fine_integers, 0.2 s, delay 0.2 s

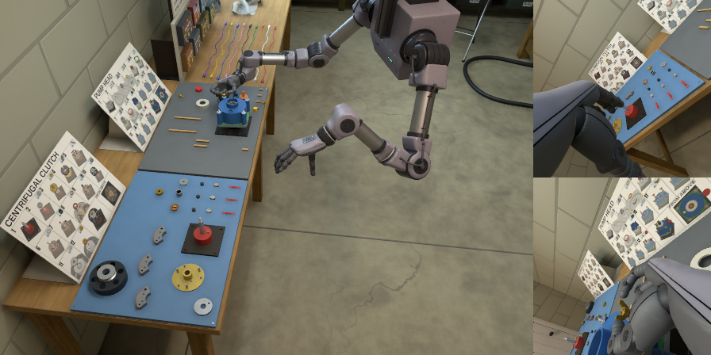R 665 -227 122, 17 98 3, 97 -17 -17, 19, tips 15 22 109, 23 69 109, 5 44 71, -11 40 63, -27 38 57. L 523 386 225, 26 20 -94, -95 24 -21, 96, tips 15 12 123, 26 -105 124, 5 -106 125, -16 -106 122, -40 -102 103. Base. Camera 841 1381 1213, -16 -69 -70, -98 22 0
66503,-22703,12243,-13752,-9691,-12278,1916,1537,2230,10864,2292,6915,10945,500,4378,7120,-1135,3999,6327,-2719,3811,5733,52253,38649,22464,-17507,21900,-120,9600,1502,1199,12308,2592,-10543,12444,500,-10619,12530,-1612,-10634,12168,-3972,-10202,10318,0,0,0

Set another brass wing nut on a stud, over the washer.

65993,-22947,13437,-13997,-10096,-12047,1944,1543,2201,10860,2270,6969,10986,500,4378,7391,-1138,4009,6560,-2712,3788,5963,52253,38647,22465,-17508,21900,-121,9600,1500,1195,12309,2592,-10540,12444,500,-10617,12530,-1612,-10633,12168,-3972,-10201,10319,1,-2,0
